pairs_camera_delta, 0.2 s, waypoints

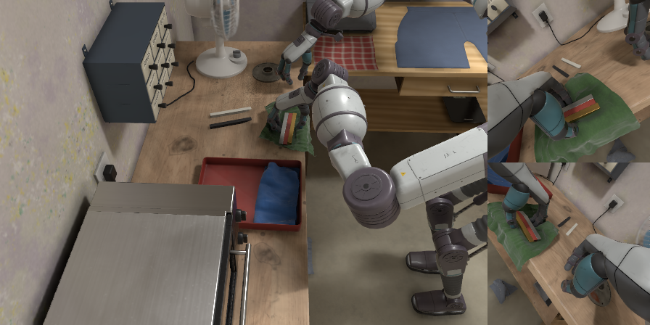R 190 -314 1603, 5 67 74, -94 28 -20, 24, tips 21 36 153, 30 80 155, 6 81 154. L 155 -130 1483, 5 68 73, 99 5 -11, 50, tips 22 -22 153, 31 -92 155, 6 -93 155. Base. Camera 1855, -4 -67 -74

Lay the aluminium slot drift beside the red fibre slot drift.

R: position x=+0 y=+0 z=+0 grip=+1 thumb thumb_x=+0 thumb_y=-1 thumb_z=+1 index index_x=+0 index_y=+0 index_z=+0 middle middle_x=+0 middle_y=+0 middle_z=+0 | L: position x=-1 y=+0 z=+1 rotation rx=+0.1 ry=+1.0 rz=+1.1 grip=-9 thumb thumb_x=+0 thumb_y=-5 thumb_z=+0 index index_x=-1 index_y=+5 index_z=+0 middle middle_x=-1 middle_y=+6 middle_z=-1 | base forward=+0 left=+0 turn_left=+0.0
